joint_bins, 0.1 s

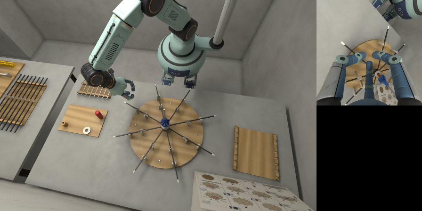R joints 35 27 91 13 80 -134, 348 -211 167, -29 36 -89, 1 93 38, 18, tips 0 -17 146, 15 8 146, -15 9 146. Torso joints 203. Base. Camera 793 63 929, -46 -14 -88, -20 98 -5

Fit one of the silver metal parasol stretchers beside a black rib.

136 126 136 126 110 121 33 128 128 128 128 128 128 128 128 128 128 128 128 128
